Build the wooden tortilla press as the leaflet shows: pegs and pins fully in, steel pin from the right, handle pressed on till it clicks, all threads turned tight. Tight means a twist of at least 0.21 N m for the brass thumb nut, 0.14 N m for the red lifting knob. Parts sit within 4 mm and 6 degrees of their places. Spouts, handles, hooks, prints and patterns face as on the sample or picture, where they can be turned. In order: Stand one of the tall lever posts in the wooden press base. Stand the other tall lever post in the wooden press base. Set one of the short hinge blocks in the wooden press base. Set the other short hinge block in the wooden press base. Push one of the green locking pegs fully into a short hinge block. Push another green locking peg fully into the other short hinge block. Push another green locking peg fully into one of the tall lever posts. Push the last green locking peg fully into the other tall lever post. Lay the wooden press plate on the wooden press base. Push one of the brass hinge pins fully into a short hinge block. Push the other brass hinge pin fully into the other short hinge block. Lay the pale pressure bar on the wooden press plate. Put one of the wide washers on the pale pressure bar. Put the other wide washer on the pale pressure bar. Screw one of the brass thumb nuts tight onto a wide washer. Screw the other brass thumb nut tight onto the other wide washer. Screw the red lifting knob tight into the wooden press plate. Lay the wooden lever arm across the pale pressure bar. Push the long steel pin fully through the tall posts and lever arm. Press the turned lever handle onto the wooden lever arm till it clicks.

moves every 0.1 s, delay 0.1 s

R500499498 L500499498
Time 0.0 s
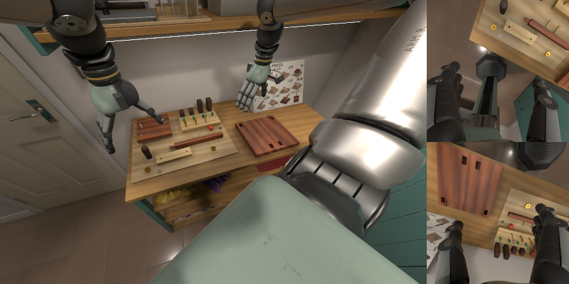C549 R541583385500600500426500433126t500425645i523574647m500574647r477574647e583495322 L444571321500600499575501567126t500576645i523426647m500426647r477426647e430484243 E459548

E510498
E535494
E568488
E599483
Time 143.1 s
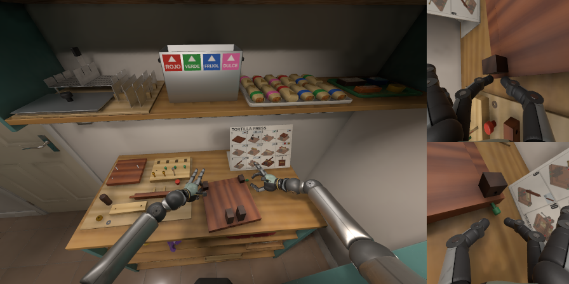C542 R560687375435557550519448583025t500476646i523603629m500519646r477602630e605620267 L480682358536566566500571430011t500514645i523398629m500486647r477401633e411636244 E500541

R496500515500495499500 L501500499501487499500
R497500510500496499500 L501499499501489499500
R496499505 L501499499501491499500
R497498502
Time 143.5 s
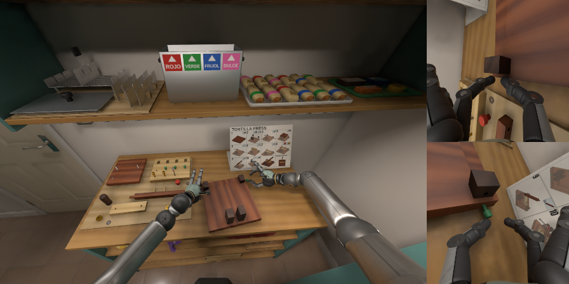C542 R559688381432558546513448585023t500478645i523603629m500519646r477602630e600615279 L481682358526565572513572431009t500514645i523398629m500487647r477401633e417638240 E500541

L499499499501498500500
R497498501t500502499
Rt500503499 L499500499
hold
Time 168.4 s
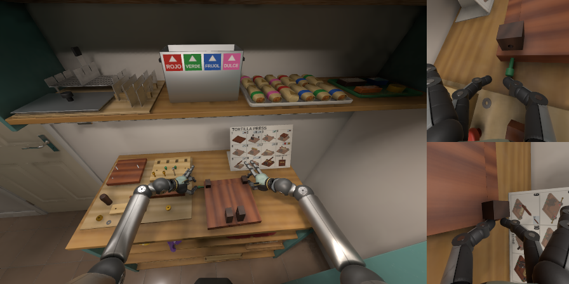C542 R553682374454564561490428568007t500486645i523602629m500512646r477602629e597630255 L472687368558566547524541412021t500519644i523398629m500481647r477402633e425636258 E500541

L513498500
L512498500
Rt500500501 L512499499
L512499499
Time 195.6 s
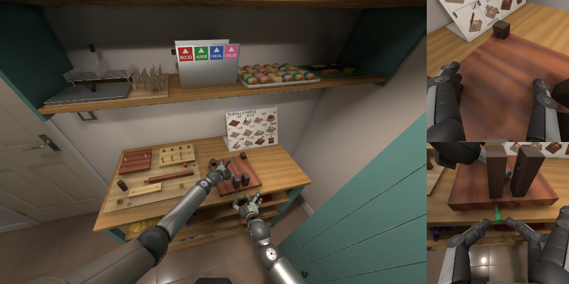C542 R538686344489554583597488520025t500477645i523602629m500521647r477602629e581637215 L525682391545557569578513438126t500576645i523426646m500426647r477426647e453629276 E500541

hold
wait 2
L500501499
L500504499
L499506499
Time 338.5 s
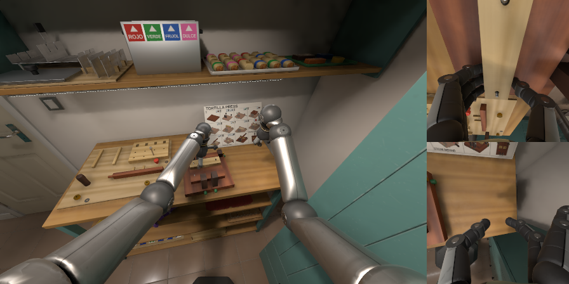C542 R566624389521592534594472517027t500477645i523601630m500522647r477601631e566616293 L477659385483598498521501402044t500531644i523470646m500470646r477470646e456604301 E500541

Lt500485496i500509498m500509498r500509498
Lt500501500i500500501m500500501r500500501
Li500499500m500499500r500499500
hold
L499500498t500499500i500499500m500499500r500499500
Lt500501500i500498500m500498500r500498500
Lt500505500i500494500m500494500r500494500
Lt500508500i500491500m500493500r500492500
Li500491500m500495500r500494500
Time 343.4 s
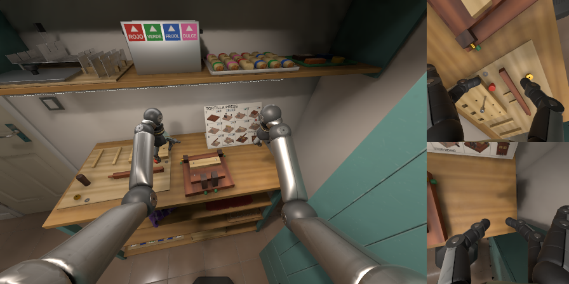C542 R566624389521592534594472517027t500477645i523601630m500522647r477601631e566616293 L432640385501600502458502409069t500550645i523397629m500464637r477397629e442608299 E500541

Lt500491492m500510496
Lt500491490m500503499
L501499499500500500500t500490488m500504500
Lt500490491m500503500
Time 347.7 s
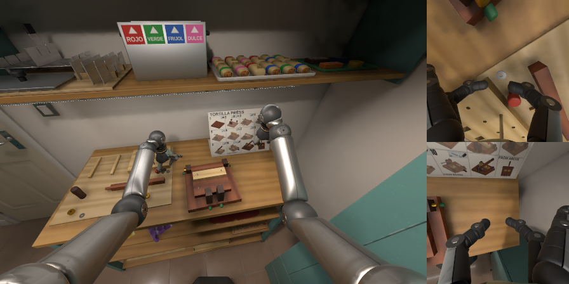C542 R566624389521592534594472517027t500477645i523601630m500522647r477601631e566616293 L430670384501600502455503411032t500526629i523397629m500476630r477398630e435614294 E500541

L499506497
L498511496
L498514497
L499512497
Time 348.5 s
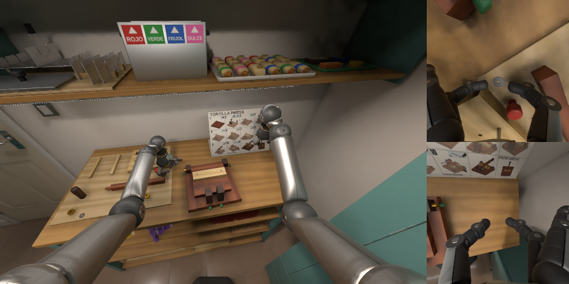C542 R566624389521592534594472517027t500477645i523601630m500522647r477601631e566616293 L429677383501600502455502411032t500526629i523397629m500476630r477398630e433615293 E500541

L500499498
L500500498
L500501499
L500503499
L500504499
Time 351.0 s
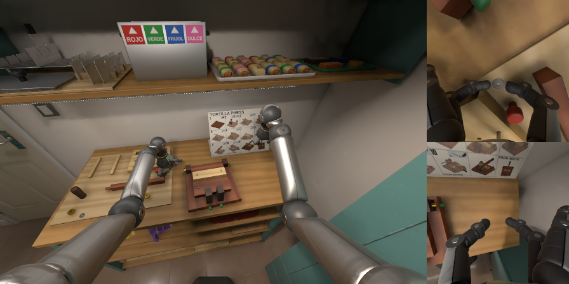C542 R566624389521592534594472517027t500477645i523601630m500522647r477601631e566616293 L429679383501600502455503411023t500522629i523397629m500481631r477399630e432615293 E500541

Lt500497500m500505500
Lt500497501m500505500
Lt500496501m500505500
Lt500501500m500501499
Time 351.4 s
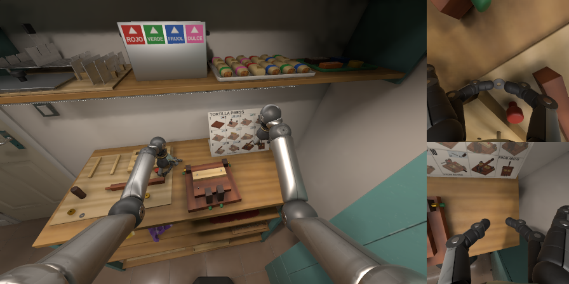C542 R566624389521592534594472517027t500477645i523601630m500522647r477601631e566616293 L429679383501600502455503411016t500519629i523397629m500486631r477399630e432615293 E500541

L500501499t500499499i500503502m500504498r500500499
Lt500498498i500506505m500506496r500504503
Li500506505m500505497r500506505
Lt500497499i500506505m500506498r500505504
Li500506505
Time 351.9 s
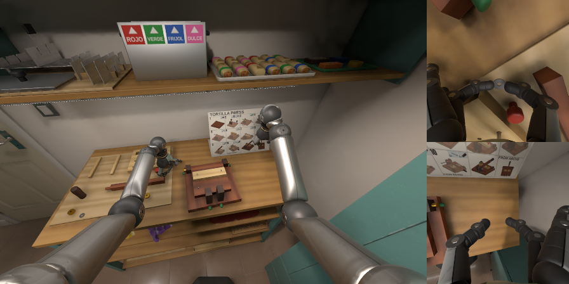C542 R566624389521592534594472517027t500477645i523601630m500522647r477601631e566616293 L429679384501600502455503411016t500520628i523402632m500486630r477405636e432615294 E500541

Li500507505r500501501
L500500498i500507504m500506497r500501500
Li500507504
Li500507504
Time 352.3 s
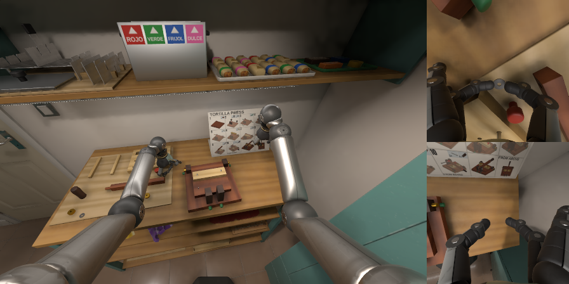C542 R566624389521592534594472517027t500477645i523601630m500522647r477601631e566616293 L429679384501600502455503411016t500520629i523410638m500487631r477409638e432615293 E500541

L500498498t500495498i500506503m500507496r500505503
L500495498t500494497i500506503m500509495r500507504
L500492499i500505503m500510495r500507504
L500489499t500493497i500504502r500506503
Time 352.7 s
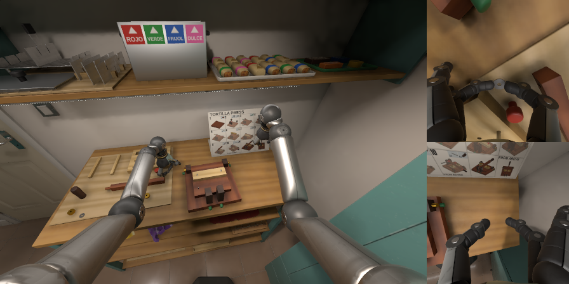C542 R566624389521592534594472517027t500477645i523601630m500522647r477601631e566616293 L429678383501600502455503411016t500520629i523417642m500487631r477413640e433615293 E500541

L500489499i500503502r500506503
L500489499
L500490499
Li500501500r500503501
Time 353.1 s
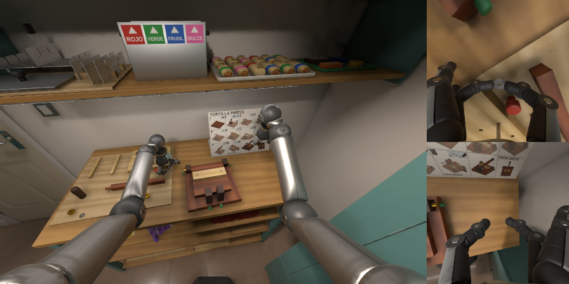C542 R566624389521592534594472517027t500477645i523601630m500522647r477601631e566616293 L429674383501600502455503411016t500520629i523421645m500486631r477420644e433615293 E500541

hold
hold
L504490500501499503500
L508479501502497507500
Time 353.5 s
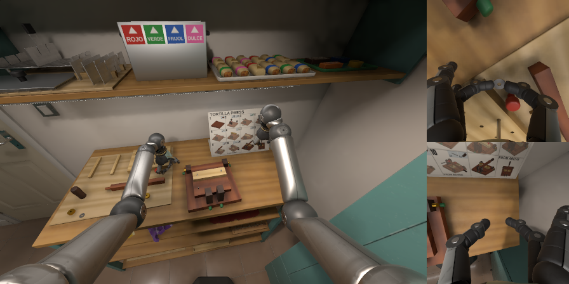C542 R566624389521592534594472517027t500477645i523601630m500522647r477601631e566616293 L429673383501600502455503411016t500520629i523422645m500486631r477423645e434615293 E500541

L514465501503493507500
L519453500503487505500t500495498i500501500m500508496
L524447500503484500500t500497498i500498499m500505497r500498499
L528451499502483496500t500496498i500496499m500506497r500496498
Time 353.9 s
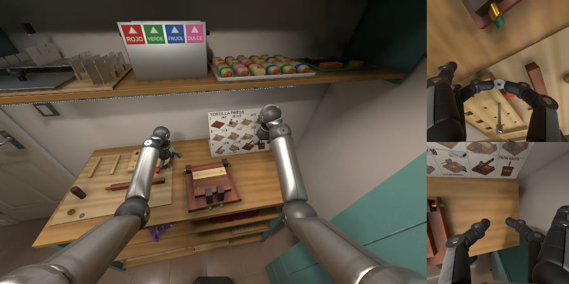C542 R566624389521592534594472517027t500477645i523601630m500522647r477601631e566616293 L434659384492600506465503406016t500520629i523422645m500487631r477423645e438616293 E500541

L537464498500482493500t500495498i500497499m500507497r500497499
L547476498499481492500t500496498m500506497
L555487496499479494500i500499499r500498499
L560491495498476497500i500497499r500497499
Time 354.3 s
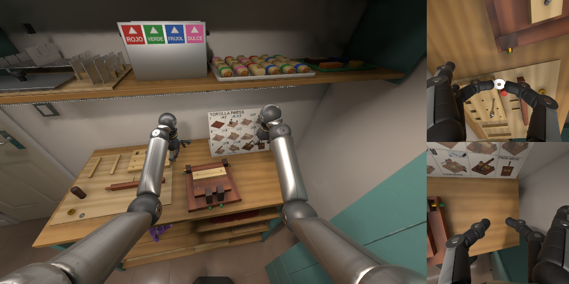C542 R566624389521592534594472517027t500477645i523601630m500522647r477601631e566616293 L450643384499600506491506401016t500519629i523419644m500486631r477419644e447613295 E500541

L560493494497475499500i500498499m500507497r500498499
L555493494497477500500t500495497i500501501m500508496r500501500
L540496496498483500500i500503501r500503502
L526497498500490500500t500494497i500503501m500510495r500503502
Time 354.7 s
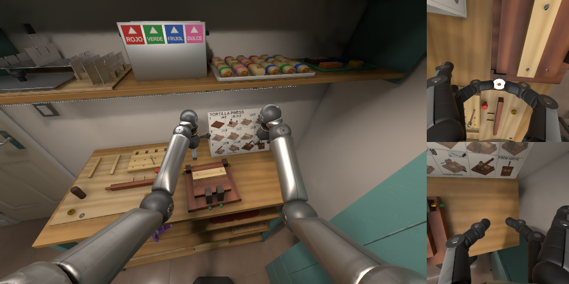C542 R566624389521592534594472517027t500477645i523601630m500522647r477601631e566616293 L475640383501600502527502404016t500520629i523417643m500486631r477418643e457609297 E500541

L512498498500496499500i500503501m500509495r500503502
L502498498500499499500t500496498m500506497r500502500
Li500498499m500505497r500498499
Li500496498r500495497
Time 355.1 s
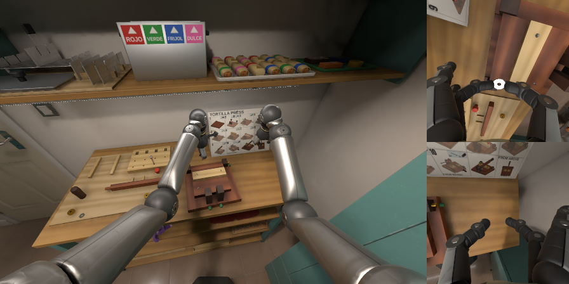C542 R566624389521592534594472517027t500477645i523601630m500522647r477601631e566616293 L483640382501600501536501407016t500519629i523421644m500486631r477421645e459608297 E500541

Li500495498r500494497
Li500495498
L499500499
hold
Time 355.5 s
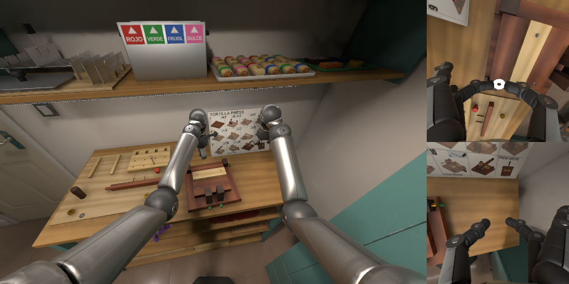C542 R566624389521592534594472517027t500477645i523601630m500522647r477601631e566616293 L483640382501600501535501407016t500519629i523416642m500486631r477416642e460608297 E500541

hold
hold
B497499495
B488498481
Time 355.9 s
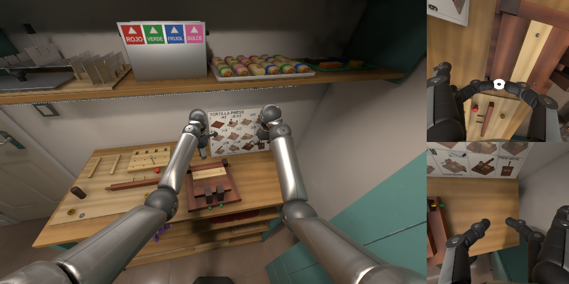C542 R566624389521592534594472517027t500477645i523601630m500522647r477601631e566616293 L482640382501600501535501406016t500519629i523414641m500486631r477415642e460608297 E500541

Li500500499r500498499 B478497464
B472496454
B474496458
B483497473
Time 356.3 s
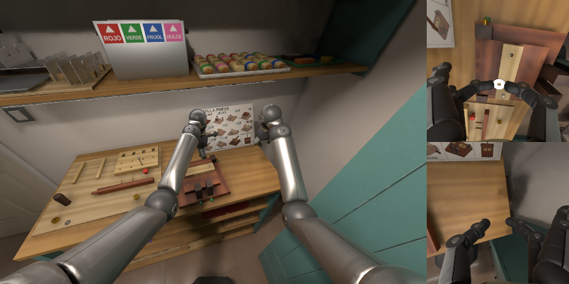C542 R566623388521592534594472517027t500477645i523601630m500522647r477601631e564617295 L483639382501600502535501406016t500519629i523415641m500486631r477414641e458608297 E500541

hold
hold
hold
hold
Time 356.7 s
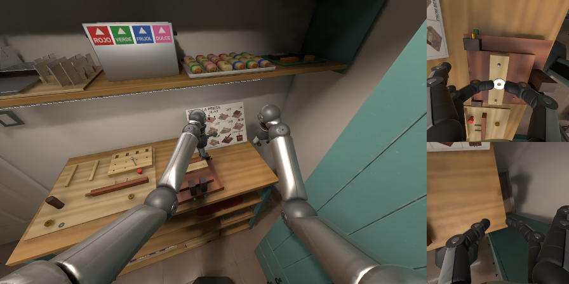C542 R566624390521592533594472518027t500477645i523601630m500522647r477601631e566616294 L482640383501600501535501406016t500519629i523414641m500486631r477414641e460607298 E500541

hold
hold
hold
hold
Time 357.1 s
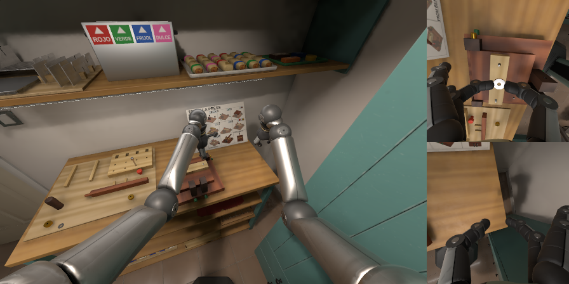C542 R566623389521592534594472517027t500477645i523601630m500522647r477601631e565617294 L482639382501600502535501406016t500519629i523414641m500486631r477414641e459608298 E500541

hold
hold
L499509498
L499520497
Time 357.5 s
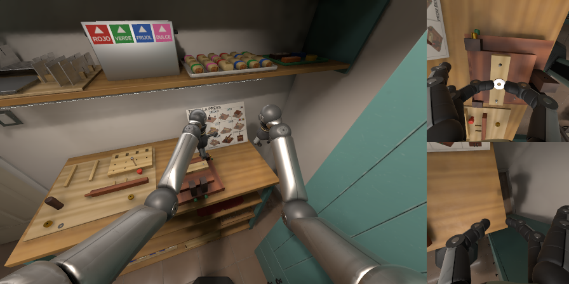C542 R566624389521592534594472517027t500477645i523601630m500522647r477601631e566616293 L483640382501600502535501406016t500519629i523414641m500486631r477414641e460608297 E500541

L498525498
L498523500
L498514500
L499505499
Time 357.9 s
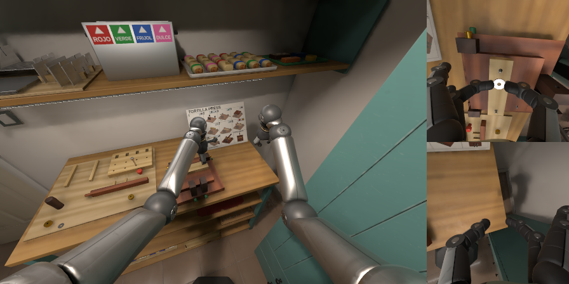C542 R566624389521592534594472517027t500477645i523601630m500522647r477601631e566616293 L482651383501600501535501406016t500519629i523414641m500486631r477414641e459610296 E500541

hold
hold
hold
hold
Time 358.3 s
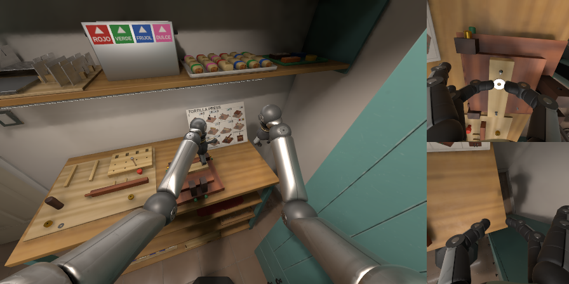C542 R566624389521592534594472517027t500477645i523601630m500522647r477601631e566616293 L482651383501600502535501406016t500519629i523414641m500486631r477414641e459610295 E500541

L500501499
L501503499
L503506499
L504509499
L504508499
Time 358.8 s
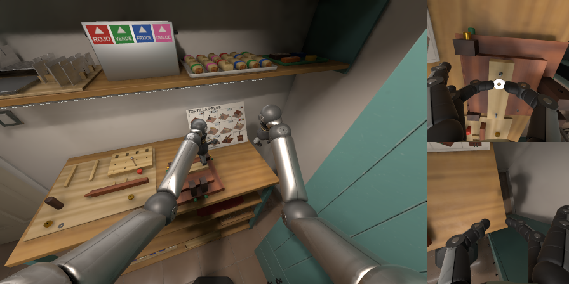C542 R566624389521592534594472517027t500477645i523601630m500522647r477601631e566616293 L483653383501600501535501406016t500519629i523414641m500486631r477414641e459610295 E500541

L502505499
hold
hold
hold
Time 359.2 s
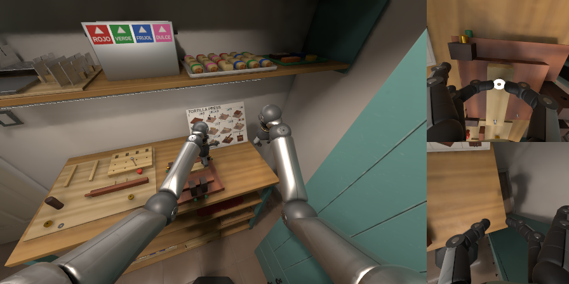C542 R566624389521592534594472517027t500477645i523601630m500522647r477601631e566616293 L484656383501600501535501406016t500519629i523414641m500486631r477414641e459610295 E500541

hold
L500500498
hold
L500501499
L499502499
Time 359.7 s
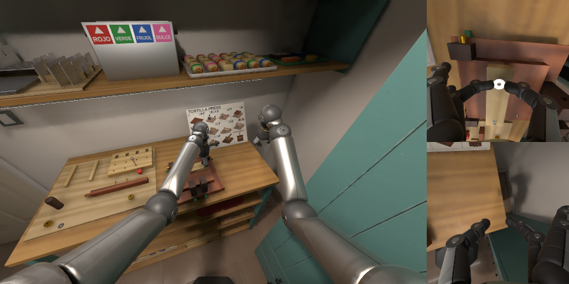C542 R566624389521592534594472517027t500477645i523601630m500522647r477601631e566616293 L484656383501600501535501406016t500519629i523414641m500486631r477414641e459610295 E500541

L499503499
L499504498
L499504498
L499505498
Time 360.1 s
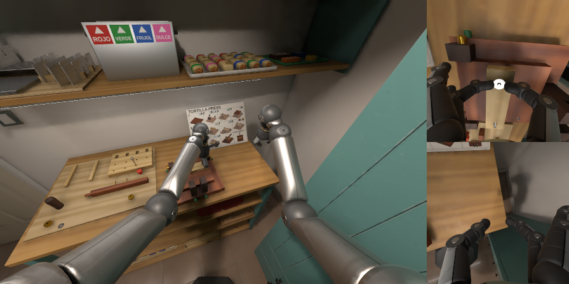C542 R566624389521592534594472517027t500477645i523601630m500522647r477601631e566616293 L484658383501600501535501406016t500519629i523414641m500486631r477414641e459611295 E500541

L499505499
L499503499
L499499498i500500501m500506498r500501500
Li500501501r500502501
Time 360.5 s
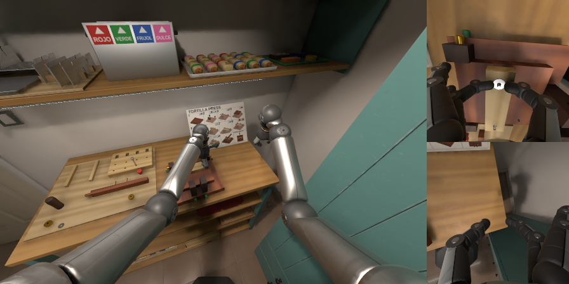C542 R566624389521592534594472517027t500477645i523601630m500522647r477601631e566616294 L484659383501600502535501406016t500519629i523414641m500486631r477414641e459611295 E500541

Lt500496498i500503502r500503501
Lr500502501
Lr500502501
hold
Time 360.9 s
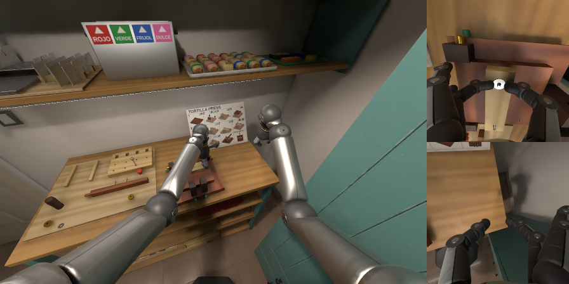C542 R566624389521592534594472517027t500477645i523601630m500522647r477601631e566616293 L484659383501600502535501406016t500519629i523416642m500486631r477417642e459611295 E500541

Lt500497498m500504498
L500499499t500499500m500501500
Lt500501500i500499500m500499500r500499500
hold
Lt500502500m500498500
Lt500502500i500501500m500498500
Lt500504500m500495500
Lt500504500i500493495m500493500r500493495
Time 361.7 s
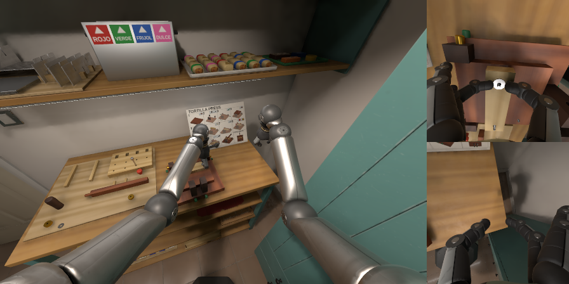C542 R566624389521592534594472517027t500477645i523601630m500522647r477601631e566616293 L485659383501600501535501406018t500521629i523416642m500485631r477416642e459611295 E500541

Lt500502500i500487492m500495500r500488492
Li500487492r500487491
Lt500499500i500489492r500488492
Li500493494
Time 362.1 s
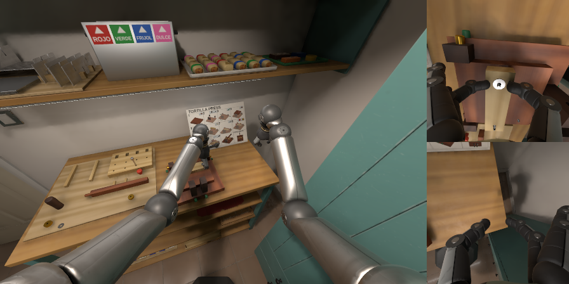C542 R566624389521592534594472517027t500477645i523601630m500522647r477601631e566616293 L485659383501600501535501406027t500524629i523405635m500479631r477406636e459611295 E500541

Lr500495496
Li500496496
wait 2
L499496499
L498488499
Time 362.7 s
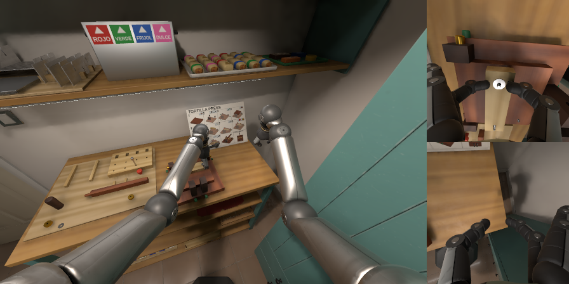C542 R566624389521592534594472517027t500477645i523601630m500522647r477601631e566616293 L485659383501600501535501406026t500523629i523401632m500479631r477398630e459611295 E500541

L496477498502502500500t500502500m500498500
L489462497505508502500t500503500m500497500
L480453496507515504500
L467454494507520505500
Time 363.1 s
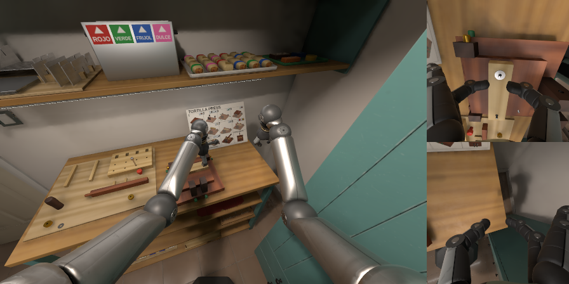C542 R566624389521592534594472517027t500477645i523601630m500522647r477601631e566616293 L482650382500600505531505405029t500524629i523401632m500478631r477398629e458612294 E500541

L455465491505523504500
L444480488503524504500
L439489487504523505500
L437495486505521506500
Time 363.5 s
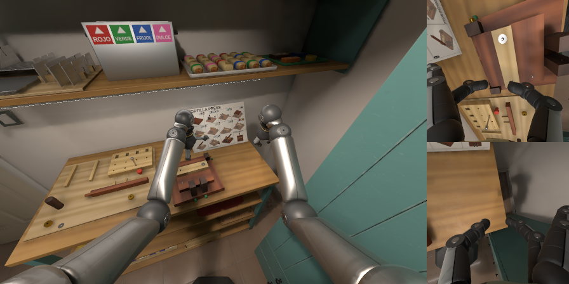C542 R566624389521592534594472517027t500477645i523601630m500522647r477601631e566616293 L464634379497599515498515401032t500526629i523401632m500476631r477398629e452617291 E500541

L436496486507519507500
L437497485508516508500
L439498485509514509500
L438499485510512510500
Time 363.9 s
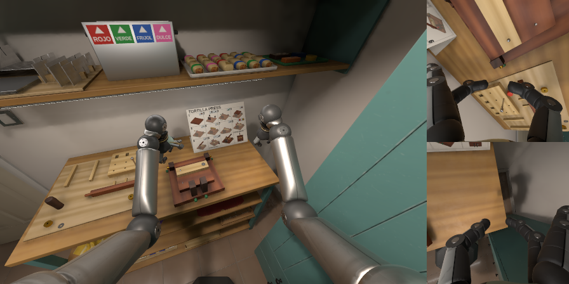C542 R566624389521592534594472517027t500477645i523601630m500522647r477601631e566616293 L437633374492596526468523408032t500526629i523401632m500476631r477398629e445624283 E500541

L438500485509511509500
L439500484506510508500
L440501484502511508500e492502496
L439502485497512506500
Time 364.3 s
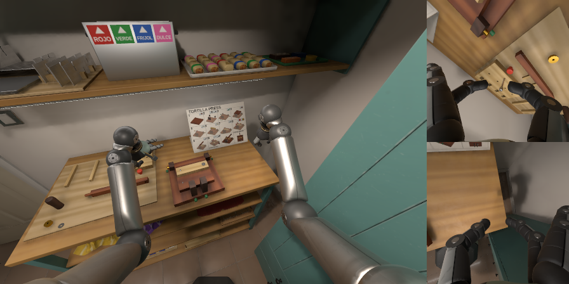C542 R566624389521592534594472517027t500477645i523601630m500522647r477601631e566616293 L411633368486591540450528418032t500526629i523401632m500476631r477398629e439630275 E500541

L441502486492513504500
L439503485487515502500
L443503486485516500500
L453502488486514498500
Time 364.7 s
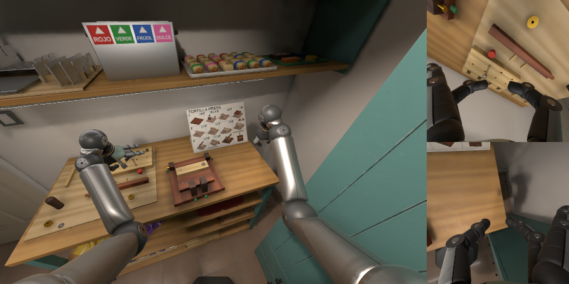C542 R566624389521592534594472517027t500477645i523601630m500522647r477601631e566616293 L384634361488594533433516428032t500526629i523401632m500476631r477398629e434626281 E500541

L463502490488511497500e465484511
L467502491489510498500e457491497
L466509490488511497500e453490492
L462520489486512495500e456482499
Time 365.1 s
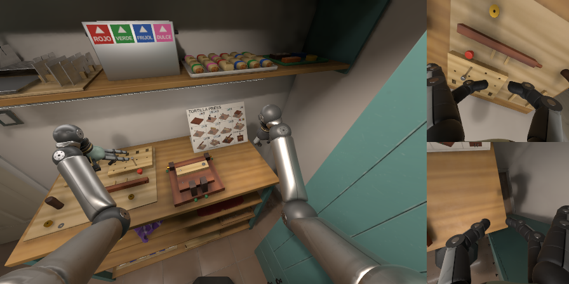C542 R566624389521592534594472517027t500477645i523601630m500522647r477601631e566616293 L367636357496599516421507439032t500526629i523401632m500476631r477398629e420618286 E500541

L467524490489512496500
L480521494495509499500
L492513497499506500500
hold
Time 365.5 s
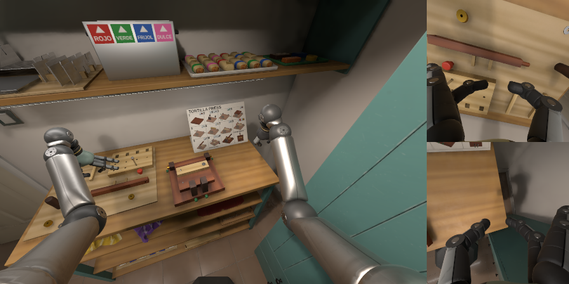C542 R566623389521592534594472517027t500477645i523601630m500522647r477601631e567616293 L354645353503600500412503452032t500526629i523401632m500476631r477398629e407613285 E500541

hold
hold
hold
hold
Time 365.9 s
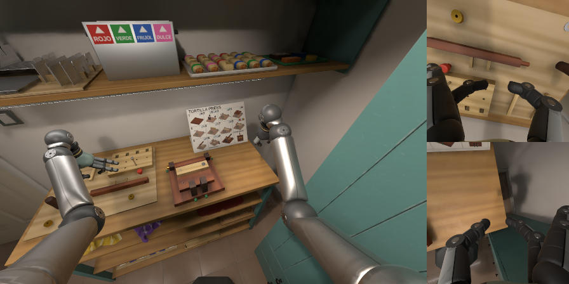C542 R566623389521592534594472517027t500477645i523601630m500522647r477601631e566616293 L353646353503600500411503454032t500526629i523401632m500476631r477398629e406613285 E500541

hold
hold
L502498499
hold
hold
